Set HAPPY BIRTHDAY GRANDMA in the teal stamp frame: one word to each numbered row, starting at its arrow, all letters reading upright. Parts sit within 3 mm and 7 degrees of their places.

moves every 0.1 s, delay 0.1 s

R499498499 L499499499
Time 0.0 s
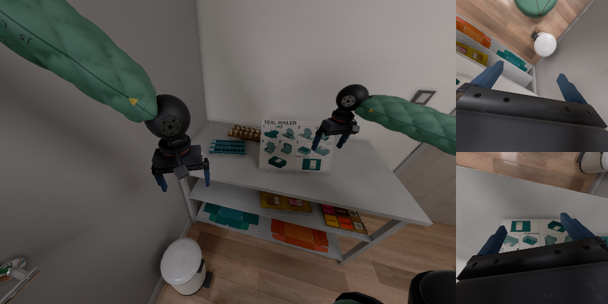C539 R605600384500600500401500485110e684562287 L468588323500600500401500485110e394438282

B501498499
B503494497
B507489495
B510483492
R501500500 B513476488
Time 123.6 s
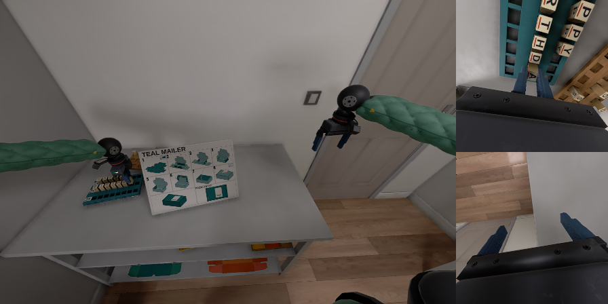C539 R606600384500600500401500485110e685561286 L367656385500600500475500597019e316545284

L499507499
L499506499
L499504499
hold
hold
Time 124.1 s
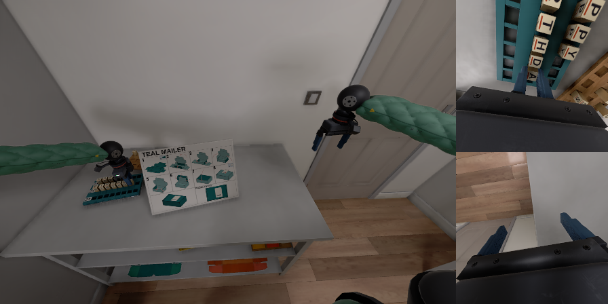C539 R606600383500600500401500485110e685561286 L367660385500600500475500597019e316546284

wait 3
L500498498
hold
hold
L499499499
hold
L499499499500500500510
L499499499500500500509
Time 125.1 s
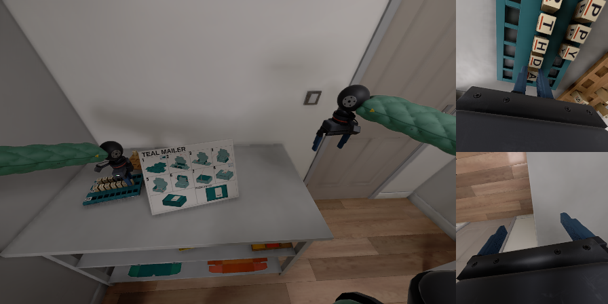C539 R606600384500600500401500485110e685561286 L367659385500600500475500597023e316546284

hold
hold
L500497499
L500491499
L500483499500501500500
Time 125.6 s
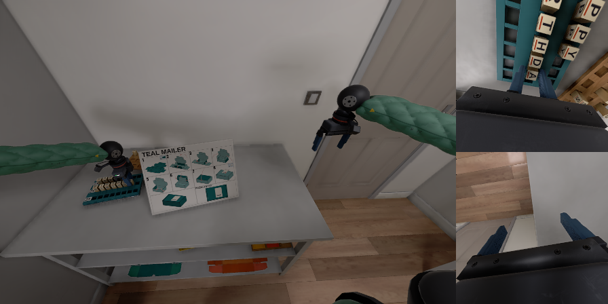C539 R606600383500600500401500485110e685561286 L367658385500600500475500597028e316545284

L504476503500504500500
L510474508500508499500e507489512
L516478513500514499500e511491520
L519485515500518500500
L522490517500519500500
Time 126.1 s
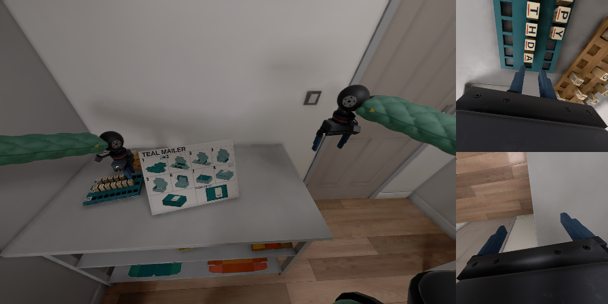C539 R606600384500600500401500485110e685561287 L373648390500600500494500600028e318541288

L521493518500519500500
L521495518500519500500
L520496517500519500500
L521497517500519500500
L521499517500519500500e519502528
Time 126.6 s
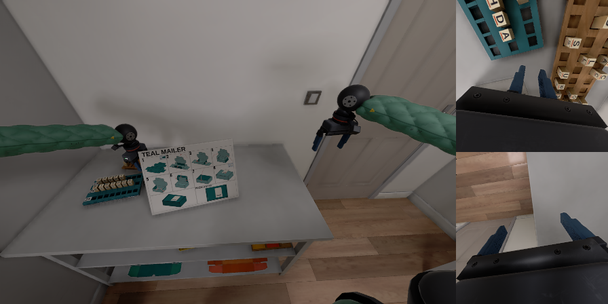C539 R606600383500600500401500485110e685561286 L384645400500600499529501596028e325541299

L522499518501519500500e520501528
L522499518501519500500e520503527
L521499517500519500500e520505526
L521498518500519500500e521505526
L521498518500519500500e521506525
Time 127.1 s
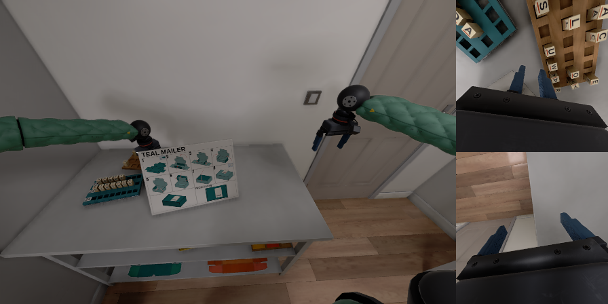C539 R606600383500600500401500485110e685561286 L396646410500600500561500580028e334541311

L521499517500520500500e521507524
L521499518500519499500e522506524
L521499518501519499500
L521499518501519500500
L521501517500519500500
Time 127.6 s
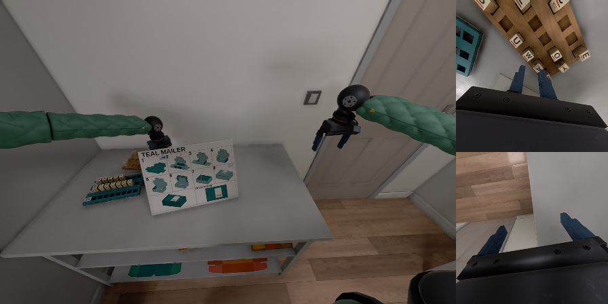C539 R605600383500600500401500485110e685561286 L408646420500600500585500553028e344543321

L521503517500519500500
L520504517501519500500
L520506517501519500500
L519510515500518500500
L514519511500513500500
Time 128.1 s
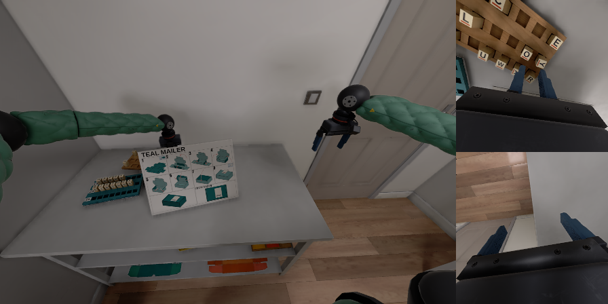C539 R605600383500600500401500485110e685561286 L419650430500600500598500520028e354547331

L507525506500507500500
L502524501
L499515500
L499506499501500500500
hold
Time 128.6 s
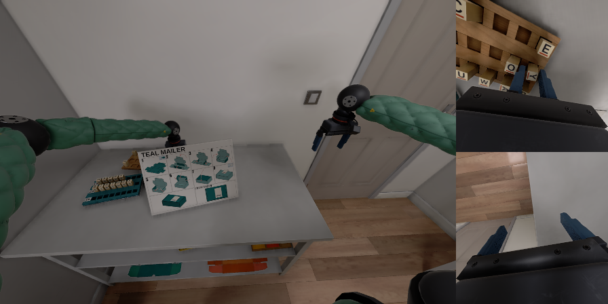C539 R605600383500600500401500485110e685561285 L421660431500600499599500514028e358554333

hold
hold
L499499499500500500484
hold
hold
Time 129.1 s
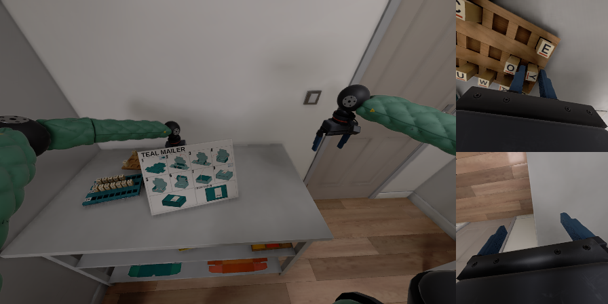C539 R605600383500600500401500485110e685561286 L421660431500600500599500514024e358554333

hold
L500497498
L500490498e506498505
L499482498500499500500e504492502
L498473498500495500490
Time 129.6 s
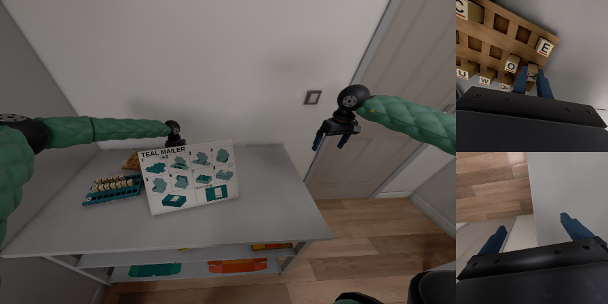C539 R605600383500600500401500485110e685561285 L421656431500600500599500514019e357550333

L496468496500490500500
L490471491500485499500
L484478485500482499500
L480485481500481500500
L478488479500480500500
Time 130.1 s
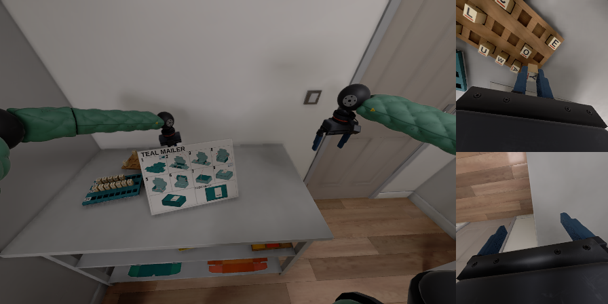C539 R605599383500600500401500485110e685561286 L415643426500600500591500540019e349543326

L478492479500480500500
L478494479500480500500
L478496479500480500500e487496487
L478497478500480500500
L477499478499480500500
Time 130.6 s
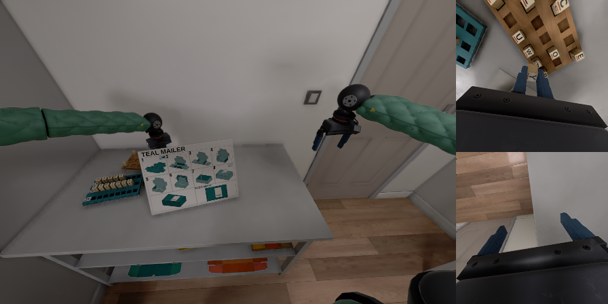C539 R605600383500600500401500485110e685561286 L404641415500600501570500571019e339539316

L477499478499481500500
L478499479500481500500
L478499479500481500500
L477499478500481500500
L477499478500480500500e488499484
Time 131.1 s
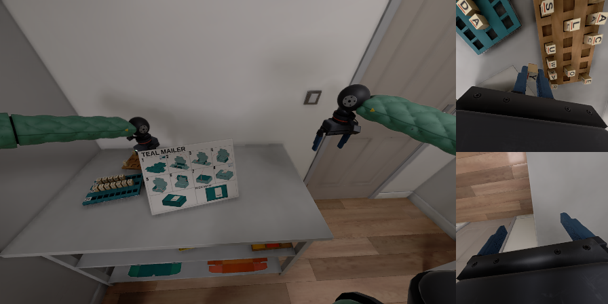C539 R606600383500600500401500485110e685561286 L392641404500600500541500591019e329538304

L477499478500480500500
L478500479500481500500
L477502478500480500500
L479504479500481500500
L479506479500481500500
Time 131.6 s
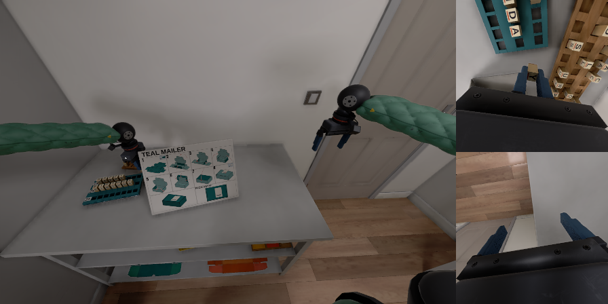C539 R606600383500600500401500485110e685561286 L381642393500600500505500600019e321538292

L479510480500481500500
L482516483500482500500e495505492
L488520488500485500500
L494519494500490500500
L498516497
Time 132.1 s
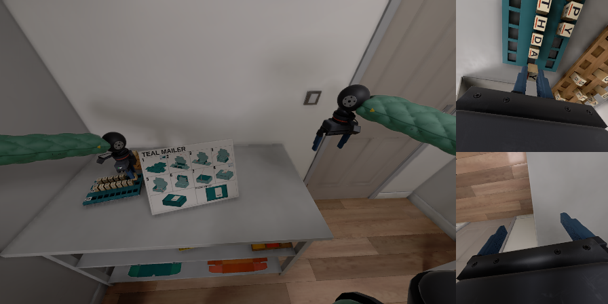C539 R606600384500600500401500485110e685561286 L374651386500600500476500597019e318541287

L499507499
hold
hold
hold
L499503499
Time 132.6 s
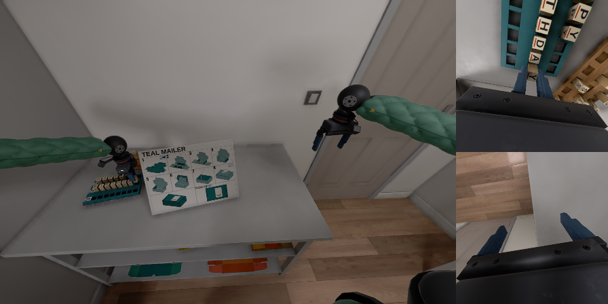C539 R606600383500600500401500485110e685561286 L373653386500600500476500597019e318542287

L499507499
L499508499
L500507499
L500507498
L499507498
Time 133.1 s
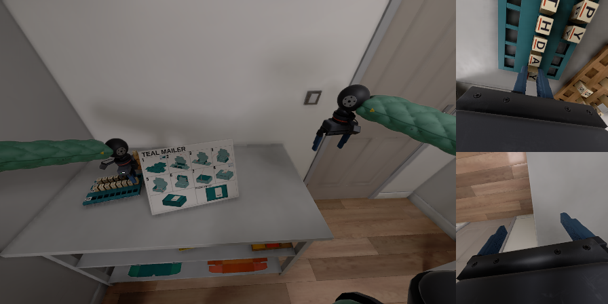C539 R606600383500600500401500485110e685561286 L373658386500600500475500597019e318544288

L499504499
hold
hold
hold
L500499499500500500514
hold
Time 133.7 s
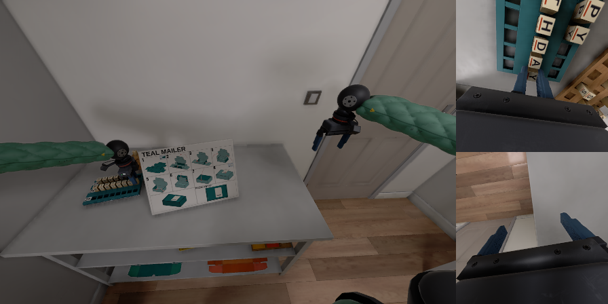C539 R606600383500600500401500485110e685561286 L373659386500600500476500597027e318545288

hold
hold
L499495499
L499488499
L498479503
L496472510500502500500e504490506
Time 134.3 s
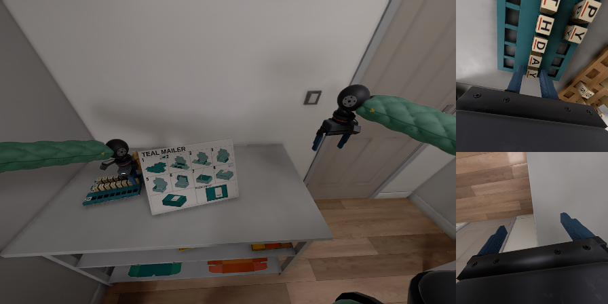C539 R606600383500600500401500485110e685561286 L373656386500600500476500597033e318543287

L494472523500504500500e509490515
L491478538500507500500e516494527
L488487549500509500500e521501535
L487494552500509500500e524506538
L487498552500509500500e527510541
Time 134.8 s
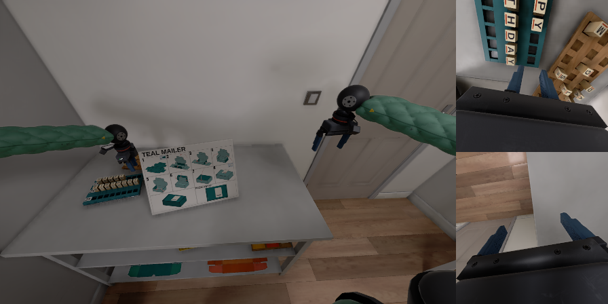C539 R606600384500600500401500485110e685561287 L369646405500600500486500599033e325541299

L487500552500510500500e530513542
L487504550501510500500e532517543
L488511546501509500500e533521540
L490518535501506500500
L494526519501503501500
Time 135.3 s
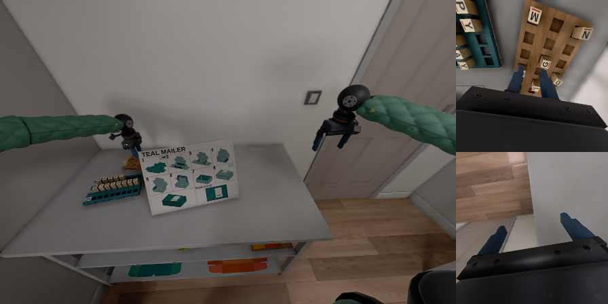C539 R606599383500600500401500485110e685561286 L362649431501600499503501600033e339548316

L496526506
L498519500
L499510498
L500504498
hold
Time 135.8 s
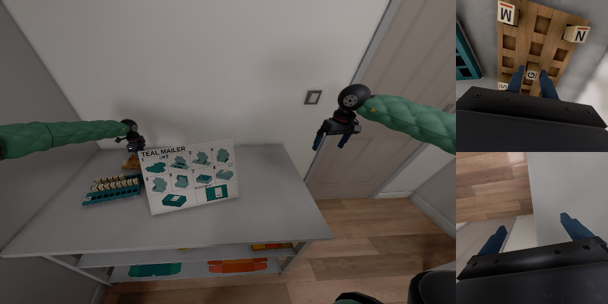C539 R606599383500600500401500485110e686561285 L362659434500600500505500600033e341553319

hold
hold
L499499499500501500479
hold
hold
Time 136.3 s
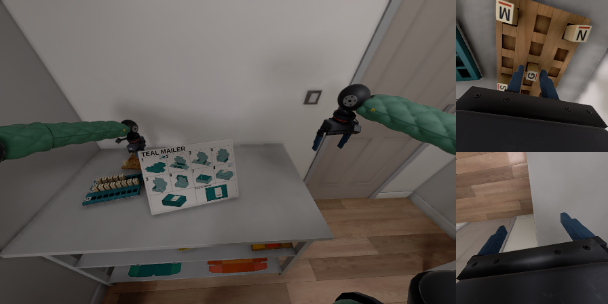C539 R606599383500600500401500485110e685561286 L361659434500600500506500600027e341553319

hold
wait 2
L500494499
L500487499500500500490
L499478498500502500500
L499472498500507499500
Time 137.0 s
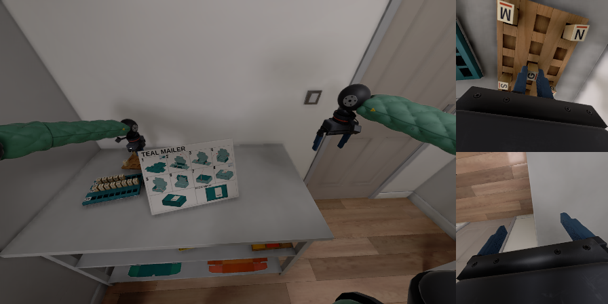C539 R606599383500600500401500485110e685561285 L362656434500600500506500600019e340551318

L497471495500512499500
L496477491500517500500
L494484486500519500500
L492488484500519500500
L492491482500519500500
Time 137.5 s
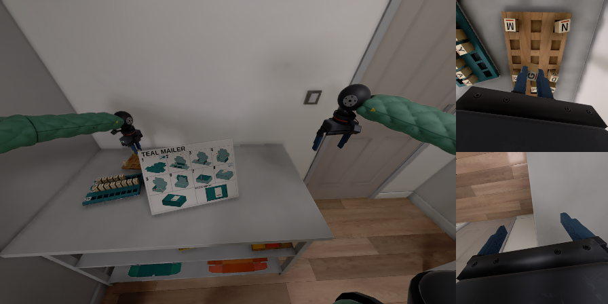C539 R606599383500600500401500485110e685561286 L360645430500600500532500595019e335546312

L492492481500520500500e493498492
L491493480500520500500e493498492
L491494481500519500500
L492496480499519500500
L491496480499519500500
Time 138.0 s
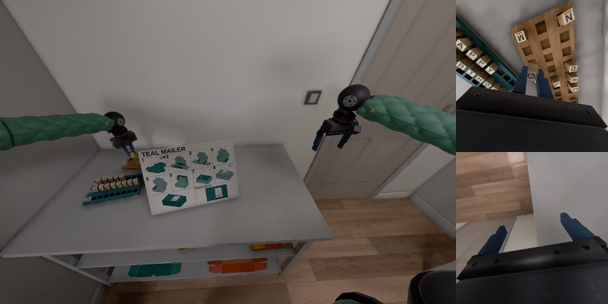C539 R606600383500600500401500485110e685561286 L356642421500600500564500577019e328544303

L491498480500519499500
L491499480500519499500
L491499480500519500500
L492498480500519500500
L492498480500520500500e494500490
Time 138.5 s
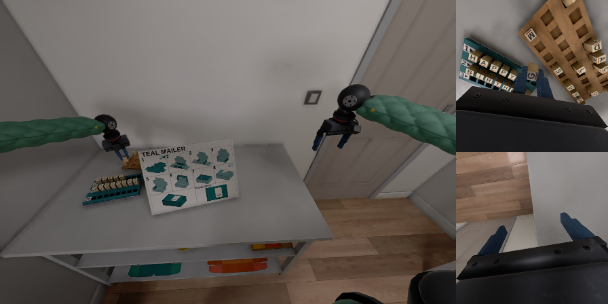C539 R606599383500600500401500485110e686561286 L352641411500600500587500549019e321544293

L491499480500520500500
L491499480500519500500
L491499480500519500500
L492499480500519500500
L492499480499519500500
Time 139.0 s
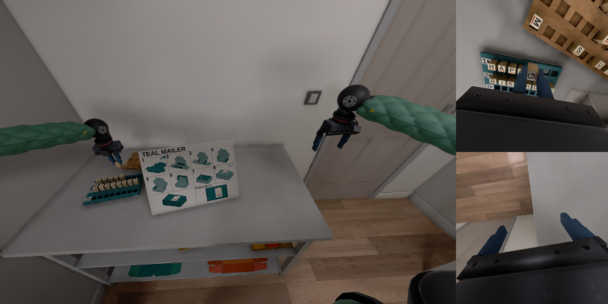C539 R606600383500600500401500485110e685561286 L347641401500600500599500514019e316545283

L492499480499519500500
L492499481500519500500
L491499480500520499500e495501489
L491499480500520499500e495500488
L492499480500519500500e495500487
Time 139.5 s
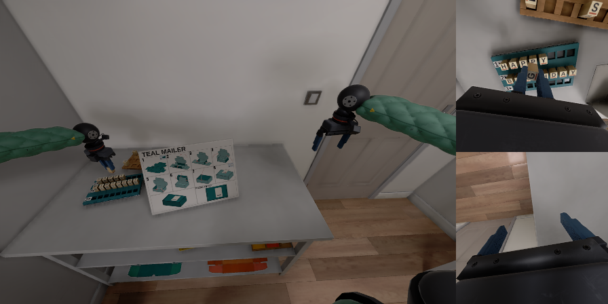C539 R606600383500600500401500485110e686561286 L343642391500600500598500478019e312545274

L492499480500519500500
L492498481500519500500
L492498480500520500500
L492499480500519500500
L492500480500519500500
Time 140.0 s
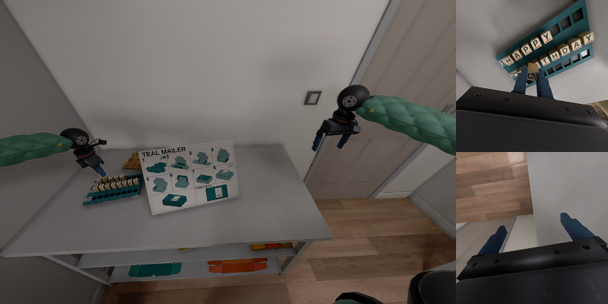C539 R606600384500600500401500485110e686561286 L339642381500600500583500445019e308546263

L492501480500519500500
L492502481500519500500
L492503481499519500500
L492503480499520500500e498500491
L493504481500519500500
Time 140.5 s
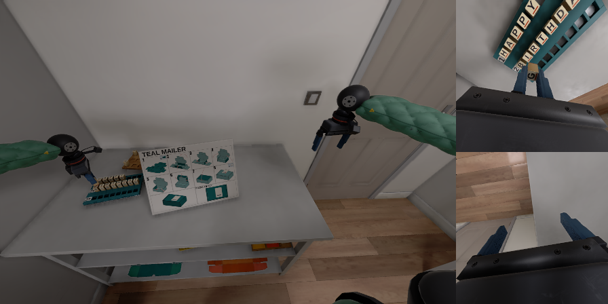C539 R606600384500600500401500485110e686562287 L335643371500600499559500419019e306548253

L493506482500519500500
L494511484500518500500
L495516488500518500500
L497518493500514500500
L499516497
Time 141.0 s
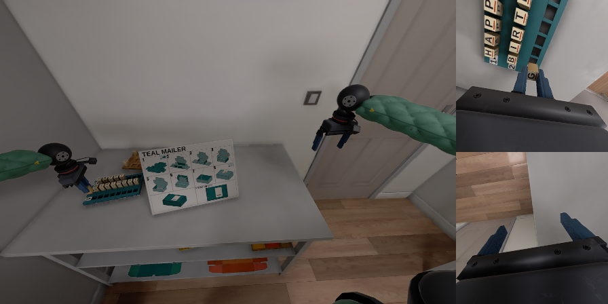C539 R606599384500600500401500485110e686562287 L331650363500600500528500404019e304550248

L500511499
hold
hold
hold
hold
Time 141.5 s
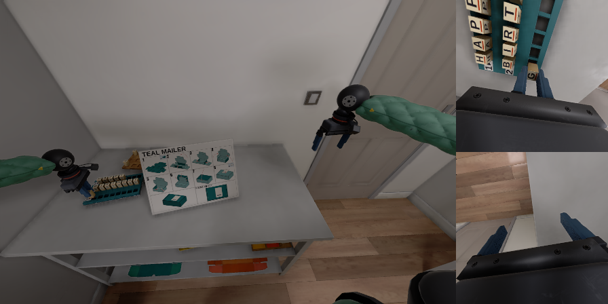C539 R606599384500600500401500485110e686561287 L331654363500600500525500403019e305551249

hold
L501498499
hold
L501498499
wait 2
L501503500
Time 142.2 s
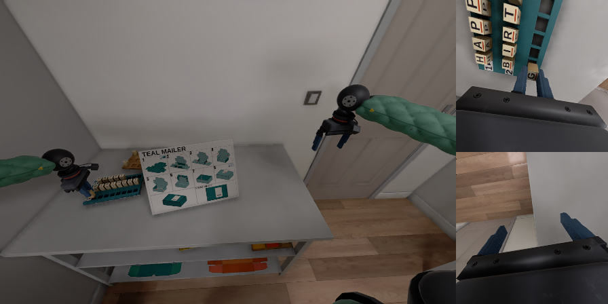C539 R606599384500600500401500485110e686561287 L331654363500600500525500403019e305551249

L501507500500501500500
L500508500
L500507500
L501507499
L501507498
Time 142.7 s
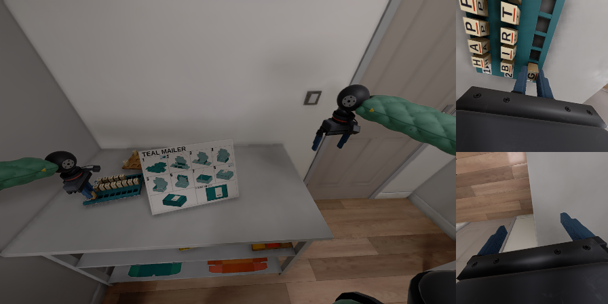C539 R606600384500600500401500485110e686561287 L332658363500600499524500403019e305552250

Le502499508
L500500499
hold
hold
L500499499500500500514
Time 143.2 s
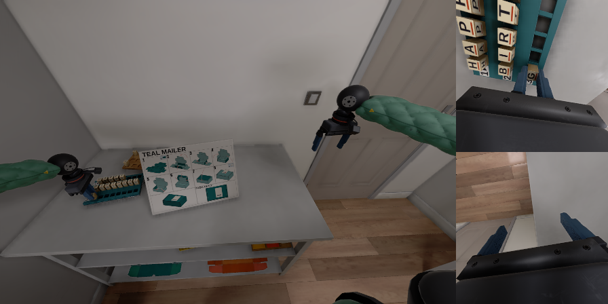C539 R606600384500600500401500485110e686561287 L332660363500600500524500403019e305552251

hold
hold
hold
hold
hold
L500497499
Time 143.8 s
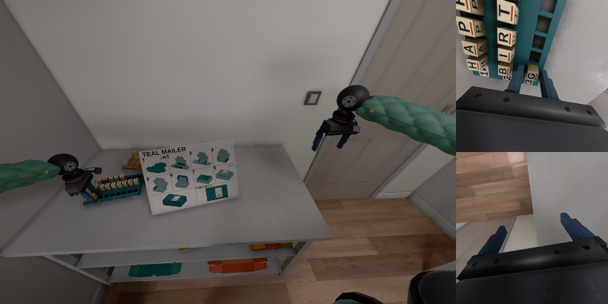C539 R606600384500600500401500485110e686561287 L332660363500600499524500403033e305552251

L500491499
L502484500
L507476503
L515471508500502500500
L527474516500505500500e505491523
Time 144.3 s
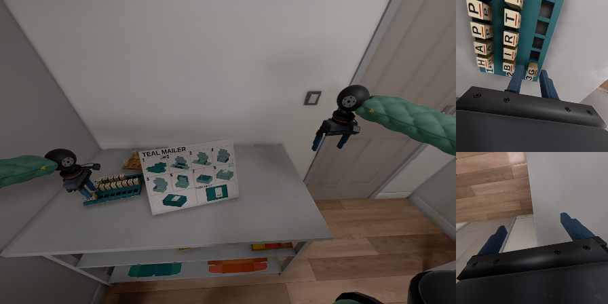C539 R606600384500600500401500485110e686562287 L335651365500600500523500403033e305550251

L538482523500506500500e509489537
L544490526500506500500
L547495528500507500500
L546497527500507500500
L545498526500507500500e518496548
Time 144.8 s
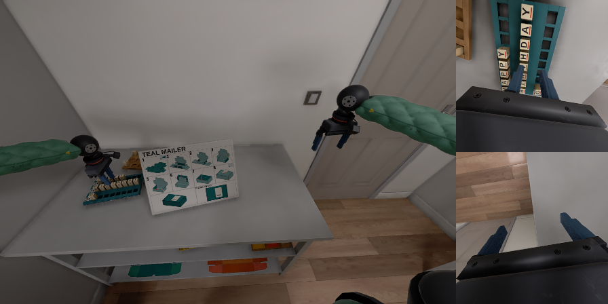C539 R606600384500600500401500485110e685561287 L357646379500600499511499401033e310547270

L544498526501507500500e520497548
L546498528501507500500e522496548
L546499528500507499500
L546499528500507499500
L546499527500507500500
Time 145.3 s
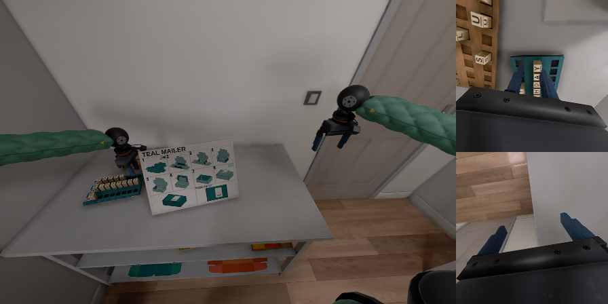C539 R606600384500600500401500485110e685561286 L381646394500600499498499400033e321545292

L545499527501507500500e530501546
L546498527501507500500e532500545
L545498528501507500500e533503543
L545500527500507500500e536506544
L544503526500507499500e537508542
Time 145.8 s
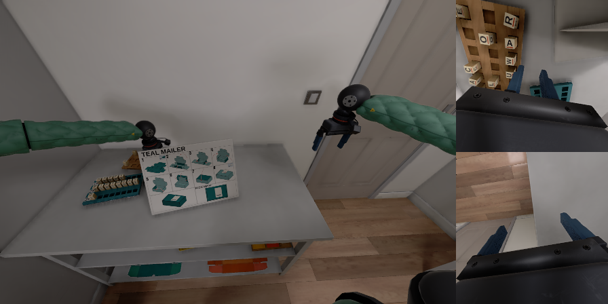C539 R606600383500600500401500485110e685561286 L405646409499600500486499401033e336545313

L542508525500507499500
L535515521501506500500
L522520513
L509524505
L501522500
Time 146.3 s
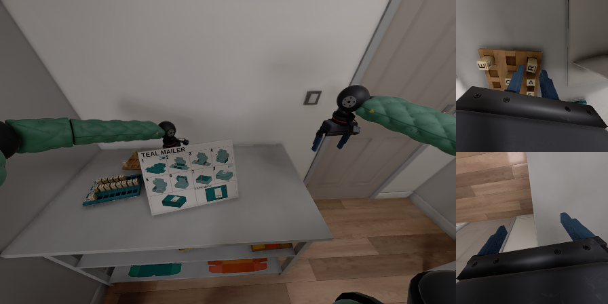C539 R605601383500600500401500485110e685561285 L420656418499600500478500403033e348551326

L500515499
hold
L499501499500501500500
hold
hold
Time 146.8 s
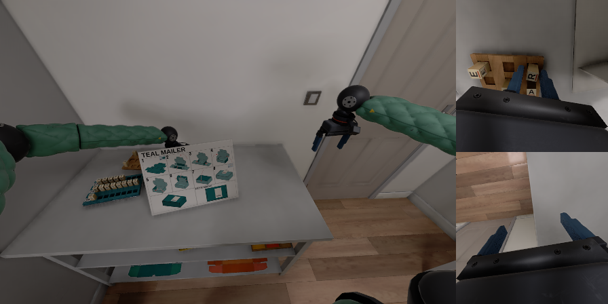C539 R605600383500600500401500485110e685561286 L421660418500600500477500403033e349554327

hold
hold
L498499499
hold
L498499498
hold
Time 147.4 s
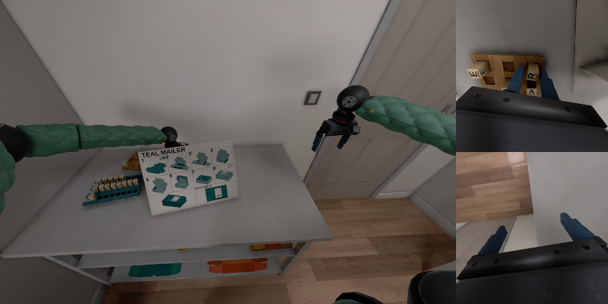C539 R605600383500600500401500485110e685561286 L420660418500600500477500403033e349554326

L499498499
hold
L500498499500500500479
hold
L499499499
hold
